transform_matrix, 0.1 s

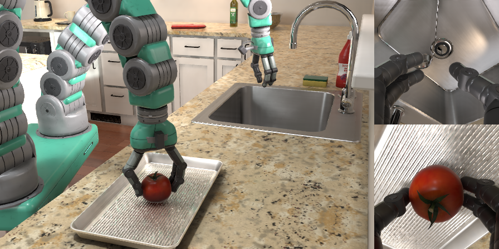R 447 -329 944, 0 0 -100, 90 45 0, 54, tips 0 -36 145, 12 34 147, -12 34 147. L 723 266 1023, 11 6 -99, -44 90 0, 29, tips 0 24 146, 12 -23 147, -12 -23 147. Camera 573 -1098 1360, -7 94 -34, 100 7 -2
right matrix: -0.446 0.895 0.000 0.447 0.895 0.446 0.004 -0.329 0.003 0.002 -1.000 0.944; gripper: 0.054; thumb: 0.000 -0.036 0.145; index: 0.012 0.034 0.147; middle: -0.012 0.034 0.147
left matrix: -0.889 -0.444 0.110 0.723 -0.441 0.896 0.056 0.266 -0.124 0.001 -0.992 1.023; gripper: 0.029; thumb: 0.000 0.024 0.146; index: 0.012 -0.023 0.147; middle: -0.012 -0.023 0.147

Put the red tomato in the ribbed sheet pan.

right matrix: -0.447 0.895 0.002 0.447 0.895 0.447 0.002 -0.328 0.001 0.003 -1.000 0.944; gripper: 0.039; thumb: 0.000 -0.030 0.145; index: 0.012 0.030 0.146; middle: -0.012 0.030 0.146
left matrix: -0.889 -0.444 0.110 0.723 -0.441 0.896 0.056 0.266 -0.124 0.002 -0.992 1.023
